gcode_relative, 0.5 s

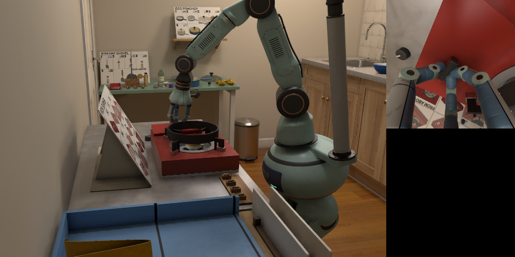R 356 -211 106, 12 -12 -99, 9 99 -11, 7, tips 0 -18 146, 3 6 146, -8 6 143. Base. Camera 763 1221 535, -30 -91 -29, -95 31 0

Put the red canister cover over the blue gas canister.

G91 G1 X1.6 Y-0.8 Z-2.8 A3.0 B-0.4 C-0.1 S7.8
M100 (thumb) 0.0 -0.1 -0.9
M100 (middle) 1.2 -0.4 -1.0
